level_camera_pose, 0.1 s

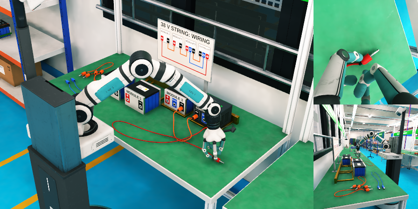R 297 1359 1641, 13 97 -21, -68 -7 -73, 36, tips 0 -25 145, -20 7 93, 15 22 146, -16 21 146, -26 -8 108. Base. Camera 1394, 0 54 84, 100 -1 0
R574840660513597479432493427036t500500500i500500500m500500500r500500500l500500500 B500500500

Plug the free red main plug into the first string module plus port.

R575844659513597479432494427036t500500501i500499500l499500500
